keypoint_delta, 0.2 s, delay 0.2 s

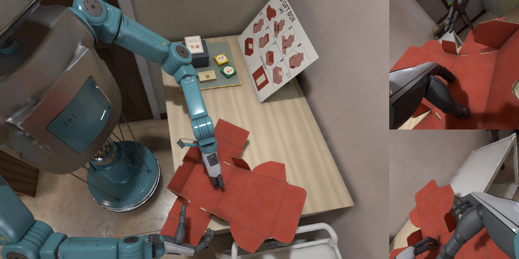R 25 779 58, 60 26 76, 66 38 -65, 96, tips 9 -27 116, 21 93 126, 4 85 126. L 65 867 244, 0 100 -1, -45 1 89, 80, tips 15 0 124, 21 -93 125, 4 -97 124. Base. Camera 1704, 0 89 45, 100 -1 0

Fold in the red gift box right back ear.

R547517508485459503510436520t500500500i500500500m500500500 L499518504499498501496502509t501500500i500499500m500502501 B500500500
